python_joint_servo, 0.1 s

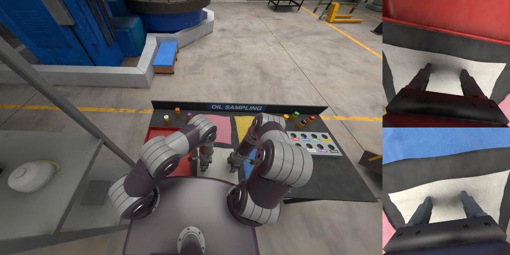R joints 15 27 73 82 -1 -2 -103, 306 -255 20, 0 0 -100, -100 1 0, 70. L joints -46 53 33 88 1 6 -45, 303 -65 19, 0 0 -100, 100 -1 0, 70. Torso joints 812. Base. Camera 14 1 877, 57 3 -82, 5 -100 0
right.servo_j([0.262, 0.471, 1.268, 1.423, -0.019, -0.026, -1.799])
right.gripper.move(0.070)
left.servo_j([-0.806, 0.925, 0.570, 1.541, 0.013, 0.108, -0.790])
left.gripper.move(0.070)
torso.move(0.812)
base.move(0.000, 0.000, 0.000)

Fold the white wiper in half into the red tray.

right.servo_j([0.261, 0.482, 1.271, 1.412, -0.012, -0.029, -1.805])
left.servo_j([-0.806, 0.930, 0.571, 1.538, 0.014, 0.106, -0.791])
